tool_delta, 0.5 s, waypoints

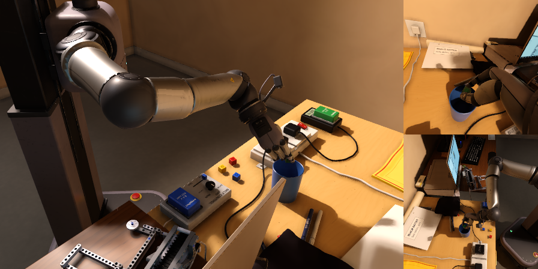R 196 484 621, 58 81 6, 10 0 -100, 5, tips 12 27 105, 13 50 106, 6 38 53, -9 35 48. Camera 1279, 0 56 83, 100 1 0

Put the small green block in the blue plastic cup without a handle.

R499499503500500500495t502514496i502486495m500500500r500499501
